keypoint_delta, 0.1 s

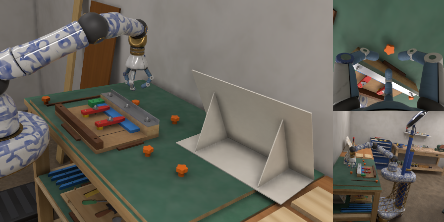R -95 493 1373, 0 100 -1, 74 -1 -67, 46, tips 0 -31 132, 27 15 133, -27 16 133. Base. Camera 593, 3 39 92, 100 -8 0

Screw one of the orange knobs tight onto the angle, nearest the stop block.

R501512500497501503503500496t500500500i500500500m500500500 B500500500
